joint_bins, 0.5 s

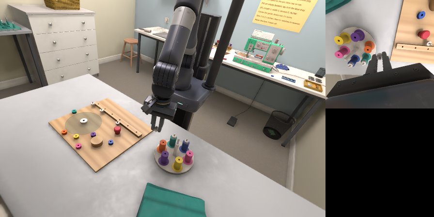R joints -17 37 95 -1 49 1, 467 125 107, -1 -1 -100, 29 -96 1, 17. Torso joints 512. Base. Camera 889 354 546, -72 -37 -58, -54 83 14

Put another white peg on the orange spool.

113 142 118 130 125 125 25 128 128 128 128
